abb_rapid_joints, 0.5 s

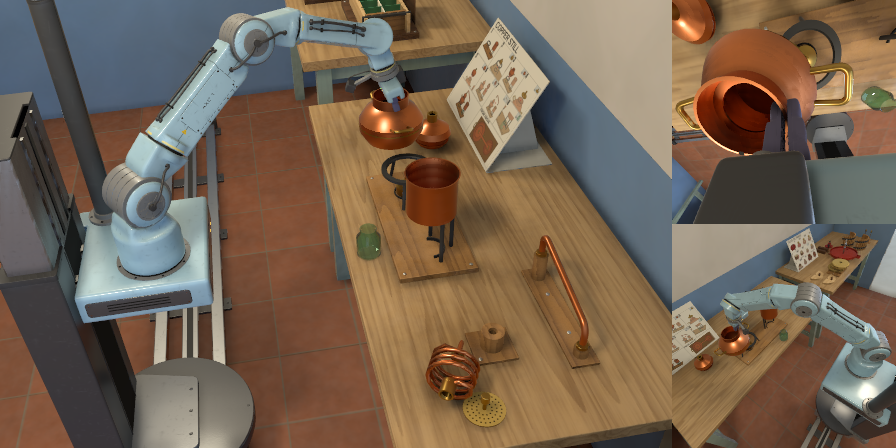R joints -33 48 -15 65 -12 64 1, 685 277 244, 26 0 -97, 4 -100 1, 4. Torso joints 490. Base. Camera 335 -1336 1176, 9 78 -62, 99 -15 -6
MoveAbsJ [-32.8,47.7,-14.6,64.6,-11.8,64.4,1.5], vmax, fine, tool0;
g_MoveTo 4.0;
Set_torso [490.1];
Set_base [0.0,0.0,0.0];

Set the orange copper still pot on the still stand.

MoveAbsJ [-24.5,46.2,-13.2,69.5,-8.9,59.3,-3.2], vmax, fine, tool0;
g_MoveTo 0.0;
Set_base [0.0,-0.1,0.0];
